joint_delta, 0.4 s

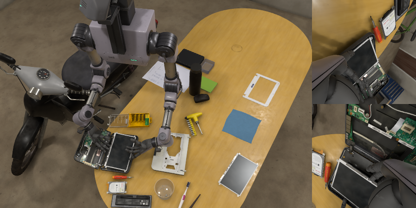R joints -16 -1 102 41 -73 88, 345 -97 118, 20 96 -17, 14 -20 -97, 96, tips 15 -12 123, 28 125 114, 5 116 126, -17 111 120, -40 102 103. L joints -10 3 82 84 -70 64, 343 47 135, 15 -91 38, -26 33 91, 96, tips 15 12 123, 31 -151 87, 5 -99 125, -15 -98 122, -46 -128 77. Torso joints 610. Base. Camera 1115 486 1695, -57 -18 -80, -23 97 -6

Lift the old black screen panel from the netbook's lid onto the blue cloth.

R495504546522472533500t500500500i500500500m500481504r500496501 L480504568528491552500t500500500i498514517m500501500r500500500l502511514 B500500500
